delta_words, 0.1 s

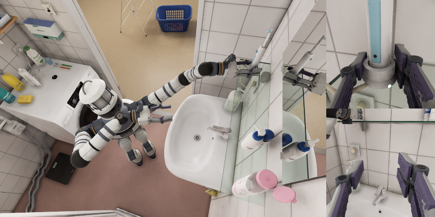R -43 777 408, 100 1 9, 9 0 -100, 54. L 373 678 577, 100 3 0, 0 1 -100, 43. Camera 2053, -8 87 48, 100 9 0

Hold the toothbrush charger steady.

R right 0 L down 2 away 1 ccw 1 close 10
